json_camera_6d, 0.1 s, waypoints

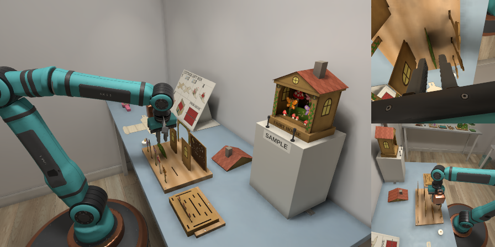R -103 68 974, -8 74 67, -90 23 -36, 20. Camera 587, -3 -90 -44
{"arm": {"position": [-0.103, 0.068, 0.974], "rotation": [0.419, 0.629, -0.654, -0.905, 0.229, -0.360], "gripper": 0.020}}

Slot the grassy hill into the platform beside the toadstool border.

{"arm": {"position": [-0.116, 0.079, 1.031], "rotation": [0.419, 0.637, -0.647, -0.905, 0.233, -0.357], "gripper": 0.020}}
